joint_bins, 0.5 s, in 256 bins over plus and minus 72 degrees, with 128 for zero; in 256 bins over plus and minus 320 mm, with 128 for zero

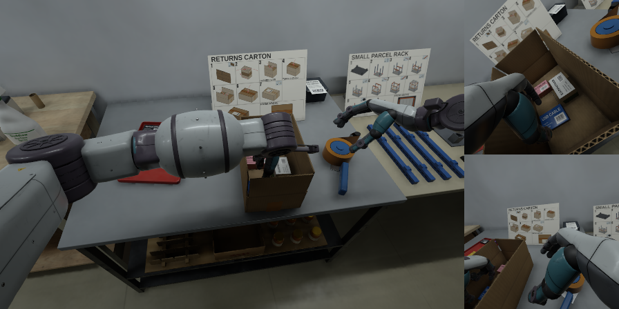R joints 33 86 -31 108 110 -26 18, 627 -420 282, 5 64 -77, 100 -7 1, 91, tips 21 2 154, 30 114 155, 6 113 154. L joints 86 13 -89 102 40 -92 82, 604 -164 160, -17 10 -98, -98 7 18, 39, tips 21 -17 153, 21 -98 154, 9 -54 86. Torso joints 508. Base. Head -8 49. Camera 174 -10 755, 66 -9 -75, -13 -99 0

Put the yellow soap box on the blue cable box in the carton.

128 128 128 128 127 128 129 194 128 128 128 128 128 128 128 128 128 139 136 139 138 140 120 122 83 128 128 128 128 128 128 128 128 130 128 128 128 128 128 128
